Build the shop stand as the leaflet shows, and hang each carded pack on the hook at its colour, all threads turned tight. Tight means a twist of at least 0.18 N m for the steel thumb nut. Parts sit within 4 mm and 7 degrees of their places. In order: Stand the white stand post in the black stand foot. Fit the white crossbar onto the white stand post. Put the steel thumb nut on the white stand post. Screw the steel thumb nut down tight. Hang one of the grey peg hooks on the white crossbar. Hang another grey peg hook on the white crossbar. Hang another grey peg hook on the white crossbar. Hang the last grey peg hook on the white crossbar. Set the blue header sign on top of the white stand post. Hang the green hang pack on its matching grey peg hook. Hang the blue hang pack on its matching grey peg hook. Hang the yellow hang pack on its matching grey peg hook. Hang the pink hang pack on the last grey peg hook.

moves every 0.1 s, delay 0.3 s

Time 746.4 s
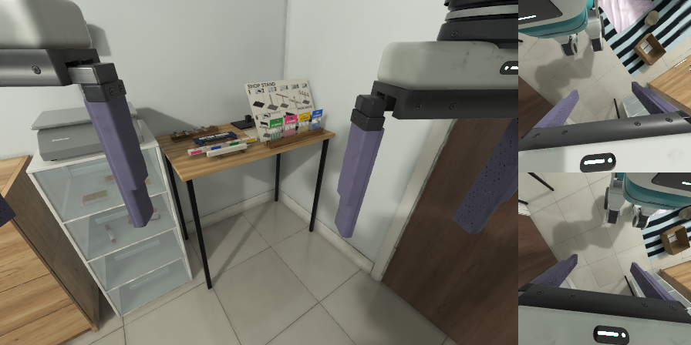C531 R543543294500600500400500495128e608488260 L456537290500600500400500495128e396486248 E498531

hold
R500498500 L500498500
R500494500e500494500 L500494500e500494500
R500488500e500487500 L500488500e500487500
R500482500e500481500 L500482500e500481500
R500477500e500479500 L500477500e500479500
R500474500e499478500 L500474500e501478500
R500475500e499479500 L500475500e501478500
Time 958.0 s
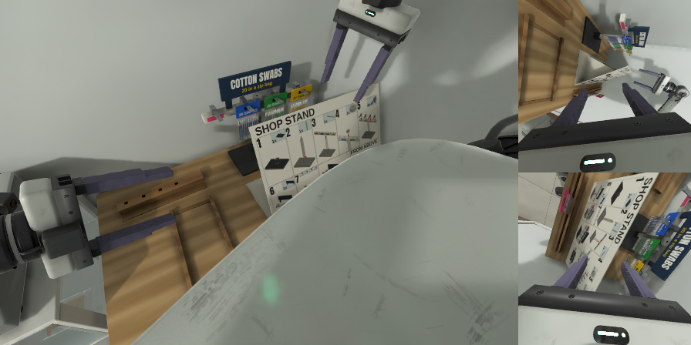C550 R551567368493599509438489577081e610511311 L463581306572537559510411545085e392560195 E454550

R502519466492536496500
R501521467492535495500
R500523469493535494500
R499525470494535493500
R497526471494535492500
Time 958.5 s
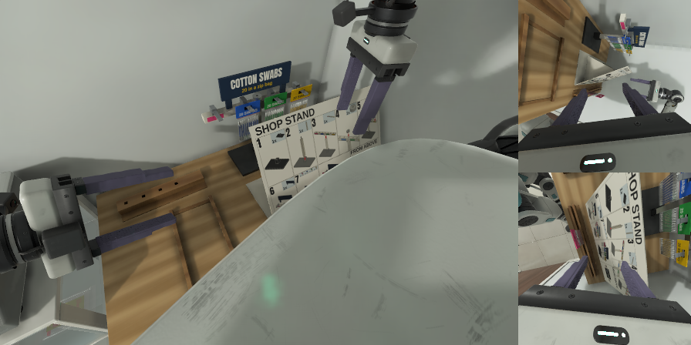C550 R553576349502600496499504600081e611504305 L463581306572537559510411545085e392560195 E454550

R496526473494535490500
R495527475494535489500
R495528476495533488500e490509522
R495528479496529489500
R495526482498523490500
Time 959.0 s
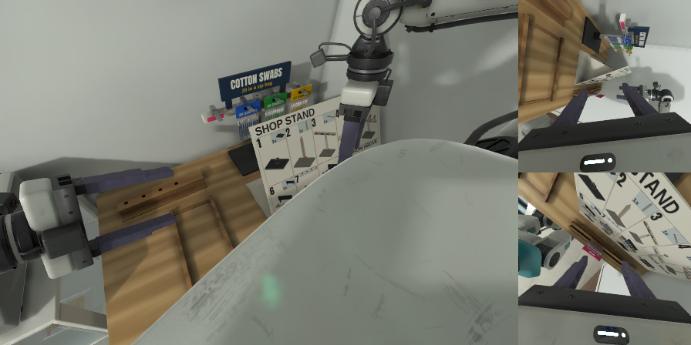C550 R552590334511597481561509579081e606501311 L463581306572537559510411545085e392560195 E454550

R497520487499515493500
R498513492499508497500
R499507497
hold
hold
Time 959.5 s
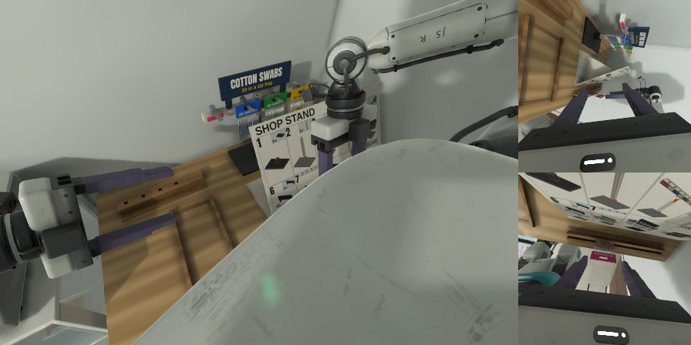C550 R550602325517594471586500551081e602507320 L463580306572538559510411545085e392560195 E454550

R500499500
hold
hold
hold
R501505499
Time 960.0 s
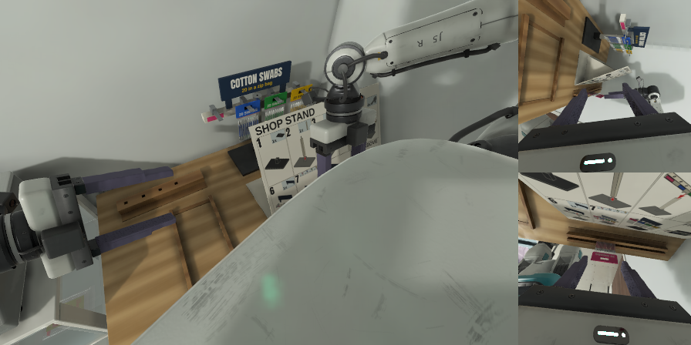C550 R550603325517594471586500550081e602507320 L463580306572537559510411545085e392560195 E454550

R502511497
R503516495
R503519494
R504520493
R504519493
R503516495
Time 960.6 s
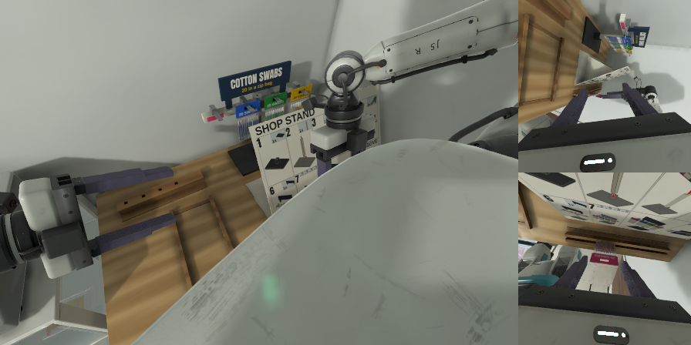C550 R551608324517594471586500551081e601509321 L463581306572537559510411545085e392560195 E454550

R502512497
R501507498
hold
hold
R500499501500500500497
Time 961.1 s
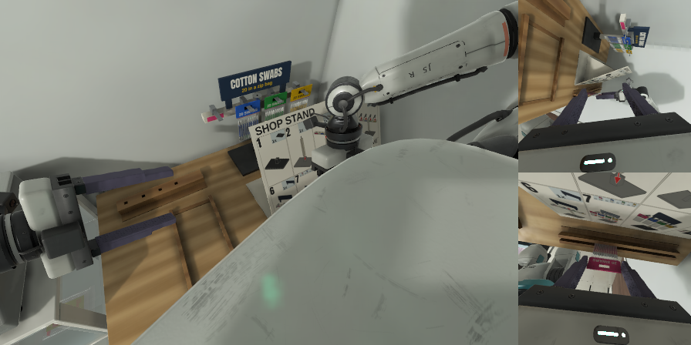C550 R553616321517594471586500551081e601511323 L463580306572537559510411545085e392560195 E454550

hold
R500500500
hold
R500500500500500500497
hold
R500500500500500500497
